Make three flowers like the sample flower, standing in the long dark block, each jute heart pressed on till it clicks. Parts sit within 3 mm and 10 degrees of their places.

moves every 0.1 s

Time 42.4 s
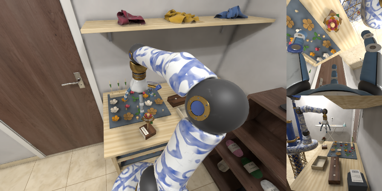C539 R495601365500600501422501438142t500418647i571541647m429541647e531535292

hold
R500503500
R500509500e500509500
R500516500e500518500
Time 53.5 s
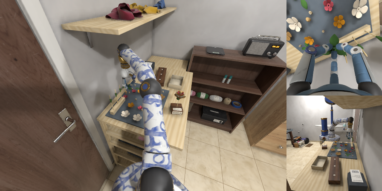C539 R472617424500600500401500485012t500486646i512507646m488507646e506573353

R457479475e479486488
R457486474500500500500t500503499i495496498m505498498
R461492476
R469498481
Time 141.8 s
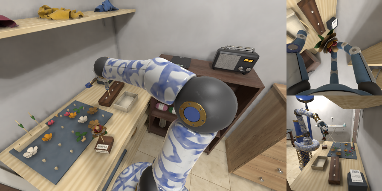C539 R444578395465553578478415548062t500418646i514508650m485508649e525534291

B520462502
B516471501
B510481501
B505492500
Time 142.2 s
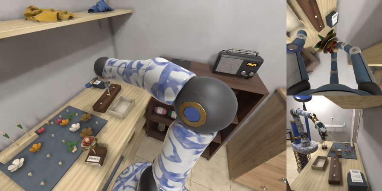C539 R444578395465553577478415548062t500418646i514508650m485508649e525534291

hold
hold
hold
hold
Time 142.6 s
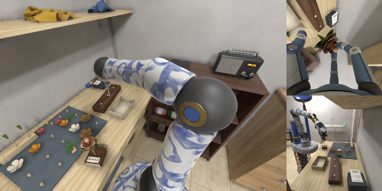C539 R444578395465553578478415548062t500418646i514508650m485508649e525534291

hold
R498505510
R497509520
R496509521
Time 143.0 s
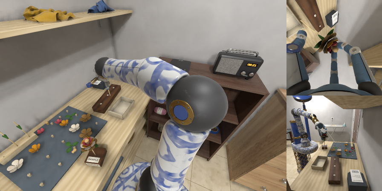C539 R443580400465553578478415548062t500418646i514508650m485508649e520533292

R498507517499500500500
R499507515
R498506515
R498506514e490501510
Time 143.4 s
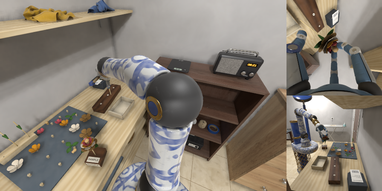C539 R443582406465553577478415549062t500418646i514508650m485508649e512533294

R498507515e498503516
R496510522e506507530
R495516535
R492520544500500499500
